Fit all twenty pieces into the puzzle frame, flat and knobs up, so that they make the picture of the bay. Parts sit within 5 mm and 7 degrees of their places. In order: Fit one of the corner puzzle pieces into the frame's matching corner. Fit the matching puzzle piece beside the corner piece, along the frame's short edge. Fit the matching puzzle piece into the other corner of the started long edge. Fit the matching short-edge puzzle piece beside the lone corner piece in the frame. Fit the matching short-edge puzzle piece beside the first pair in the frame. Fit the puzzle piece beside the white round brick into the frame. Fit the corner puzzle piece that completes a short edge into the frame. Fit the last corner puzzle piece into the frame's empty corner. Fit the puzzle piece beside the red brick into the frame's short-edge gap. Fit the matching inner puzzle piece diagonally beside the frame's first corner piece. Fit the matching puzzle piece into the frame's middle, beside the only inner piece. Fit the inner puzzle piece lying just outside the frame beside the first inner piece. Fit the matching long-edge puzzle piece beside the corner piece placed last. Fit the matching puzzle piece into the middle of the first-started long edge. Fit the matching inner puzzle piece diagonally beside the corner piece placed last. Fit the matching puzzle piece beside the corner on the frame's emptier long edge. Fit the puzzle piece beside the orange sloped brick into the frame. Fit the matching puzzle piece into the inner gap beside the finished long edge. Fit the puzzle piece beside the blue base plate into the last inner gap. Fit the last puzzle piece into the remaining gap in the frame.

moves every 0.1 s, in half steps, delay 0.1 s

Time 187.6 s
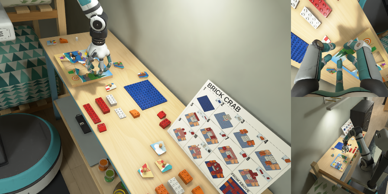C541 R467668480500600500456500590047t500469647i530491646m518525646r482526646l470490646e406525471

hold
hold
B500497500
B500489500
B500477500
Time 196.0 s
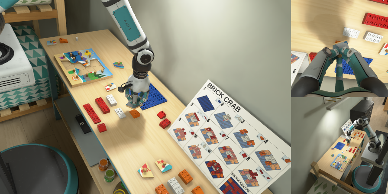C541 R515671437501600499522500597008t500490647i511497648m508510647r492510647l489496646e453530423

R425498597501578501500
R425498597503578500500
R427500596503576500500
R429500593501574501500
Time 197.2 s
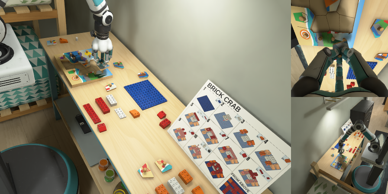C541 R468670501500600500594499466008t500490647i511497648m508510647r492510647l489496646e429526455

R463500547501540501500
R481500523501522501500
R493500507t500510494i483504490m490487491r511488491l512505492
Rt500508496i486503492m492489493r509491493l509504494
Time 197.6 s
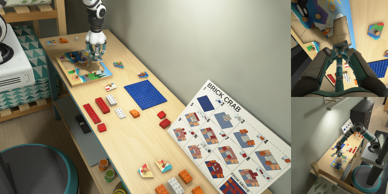C541 R459670512500600500579500438008t500490647i511497648m508510647r492510647l489496646e425528461

hold
hold
Rl510504494
hold
R503502494
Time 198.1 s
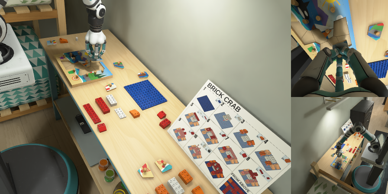C541 R459670513500600500578500438008t500489647i511497648m508510648r492511647l489496646e425528461

hold
hold
hold
R495506511500502500500
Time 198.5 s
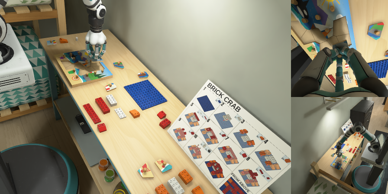C541 R459670512499600500578500438008t500489647i511497648m508510648r492511647l489496646e425528461

R490514524
R486524540501502499500
R484532548501504499500
R482536544
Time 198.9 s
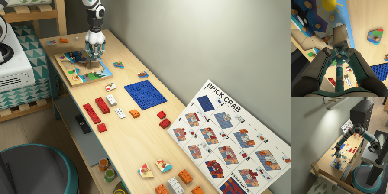C541 R457674519500600500577500437008t500489647i511497648m508510648r492511647l489496646e425531464

R486538531500502500500
R493534516
R499528501
R500520497
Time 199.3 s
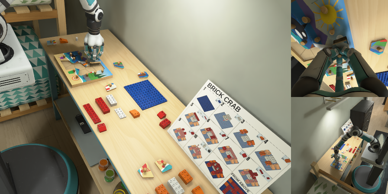C541 R455681525500600500577500436008t500489647i511497648m508510648r492511647l489496646e425539471

R501514499
R501512499
R500514497i486505491
R499514499
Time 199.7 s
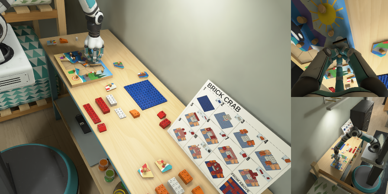C541 R455684525500600500577500436008t500489647i511497648m508510648r492511647l489496646e426541472

R499512501
R497508503
R499504504
R497502503
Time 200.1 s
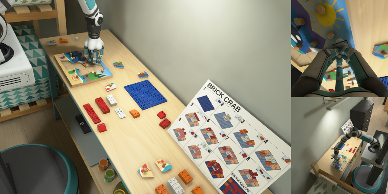C541 R455686526500600500577500436008t500490647i511497648m508510648r492511647l489496646e426543474

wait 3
Rt500504497i493502496m496494496r505495496l505502497
R500500497t500501500i499500500m500499500r500499500l501500500
Rt500499500i501500500m500501500r500501500l499500500
Rm500501500r500501500
Rt500499499i501500499m500501499r500501499l499500499
Rm501501499r499501499
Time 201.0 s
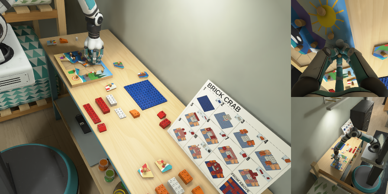C541 R455686526500600500577500436012t500488647i512497648m509512648r491512648l487496647e426543474

Rt500495499i505498499m503504499r497504499l495498499
Rt500492500i508497499m504505499r496506500l492497500
R501496499t500490500i510496500m505507500r495507500l490496501
R501488499t500490500i510496500m506507500r494508500l489496501
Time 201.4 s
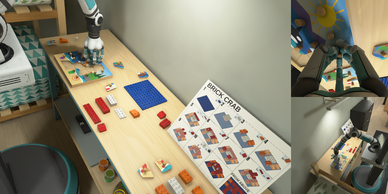C541 R455686526500600500577500436023t500482647i518495647m511516647r488517647l482494646e426543474

R500472497t500489500i510496500m506508500r494509500l488496500
R503456497i508497500m505506500l492498500
R521446495500494500500m503504500r498503500l496499500
R544448492500488500500l499500500
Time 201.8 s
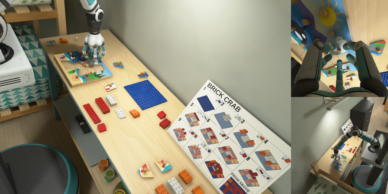C541 R456679526500600500577500436045t500470647i528491647m518524647r482525647l470490646e425539471

R576464490500480500500l501500500
R604484487500472500500
R621500484500466500500
R626504485500464500500
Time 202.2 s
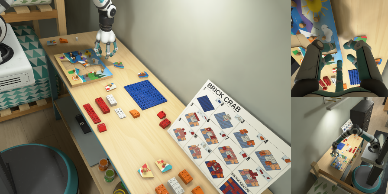C541 R474673524500600500587500450046t500469647i530490647m519525647r482526647l470490646e430538467

R612506486499468499500
R590506487500476497500
R556504491501484499500
R528504494501492499500
